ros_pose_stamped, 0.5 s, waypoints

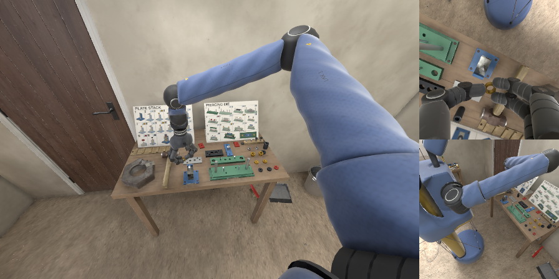R 686 -15 945, 1 3 -100, -26 97 2, 10, tips 0 -18 158, 15 15 160, -15 14 160. Base. Head -14 38. Camera 141 -25 1500, 76 -19 -62, -24 -97 0
pose: {position: {x: 0.6855, y: -0.0155, z: 0.9450}, orientation: {x: -0.130, y: 0.991, z: 0.013, w: 0.004}}
gripper: {position: 0.0101}
thumb: {thumb_x: 0.0000, thumb_y: -0.0178, thumb_z: 0.1580}
index: {index_x: 0.0152, index_y: 0.0152, index_z: 0.1597}
middle: {middle_x: -0.0152, middle_y: 0.0144, middle_z: 0.1605}
base: {forward: 0.0000, left: 0.0000, turn_left: 0.000}
head: {pan: -0.243, tilt: 0.663}

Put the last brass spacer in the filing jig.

pose: {position: {x: 0.6667, y: -0.0417, z: 0.9210}, orientation: {x: -0.132, y: 0.991, z: 0.011, w: -0.001}}
gripper: {position: 0.0000}
thumb: {thumb_x: 0.0000, thumb_y: -0.0158, thumb_z: 0.1580}
index: {index_x: 0.0152, index_y: 0.0113, index_z: 0.1577}
middle: {middle_x: -0.0152, middle_y: 0.0101, middle_z: 0.1581}
